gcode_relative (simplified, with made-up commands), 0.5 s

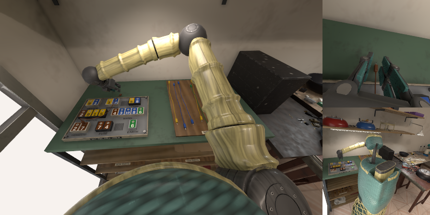R 818 28 80, 56 -31 -77, -48 -88 0, 26. Base. Head -22 46. Camera 126 -30 527, 64 -26 -72, -38 -93 0

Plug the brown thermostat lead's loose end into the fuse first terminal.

G91 G1 X0.4 Y0.4 Z-6.0 A-0.2 B-0.4 C-0.5 S26.0
